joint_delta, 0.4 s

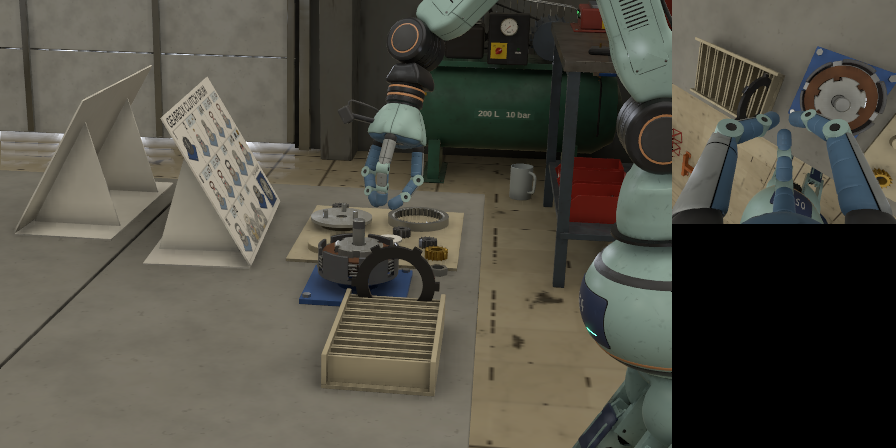R joints 8 6 123 39 40 72, 412 44 168, 20 37 -91, -29 -86 -42, 14, tips 0 -15 147, 13 7 147, -13 8 146. Torso joints 271. Base. Camera 548 1740 644, -3 -96 -29, -100 3 1

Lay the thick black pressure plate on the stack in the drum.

R288532408137554911499t500501500i500500500m500500500 B500500500
